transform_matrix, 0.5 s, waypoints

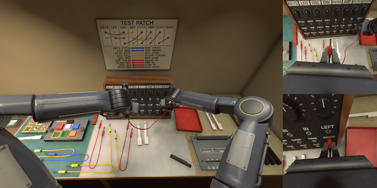R 630 -170 98, 43 1 -90, 2 -100 0, 12. L 468 55 259, 52 -9 -85, -16 -99 0, 12. Base. Head 0 42. Camera 56 0 747, 74 0 -67, 0 -100 0
right matrix: 0.905 0.016 0.426 0.630 0.014 -1.000 0.008 -0.170 0.426 -0.001 -0.905 0.098; gripper: 0.012
left matrix: 0.835 -0.164 0.525 0.468 -0.138 -0.987 -0.088 0.055 0.532 0.001 -0.847 0.259; gripper: 0.012
base: 0.000 0.000 0.000
head: -0.002 0.733

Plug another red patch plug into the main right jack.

right matrix: 0.902 0.016 0.432 0.627 0.014 -1.000 0.008 -0.169 0.432 -0.001 -0.902 0.104; gripper: 0.024
left matrix: 0.842 -0.155 0.517 0.473 -0.131 -0.988 -0.083 0.049 0.523 0.003 -0.852 0.257; gripper: 0.000
head: -0.004 0.733
